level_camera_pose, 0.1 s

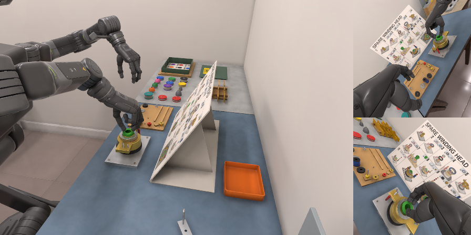R -145 433 684, 1 100 0, 97 -1 26, 15, tips 15 31 125, 23 61 126, 6 61 125, -9 40 63, -21 39 57. L -192 371 976, 0 100 0, -82 0 57, 61, tips 15 -9 124, 24 -85 126, 6 -85 125, -10 -40 66, -21 -40 59. Base. Camera 533, 2 50 87, 100 -3 0
R464608421501600500597499526015t500500500i500500500m500500500r500500500l500500500 L452593494500600500418500557061t500500500i500500500m500500500r500500500l500500500 B500500500

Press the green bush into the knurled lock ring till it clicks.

R464606421502600501597498526015t501501500i500501500m500501500r500500502l500500502 Lr500500499l499500499
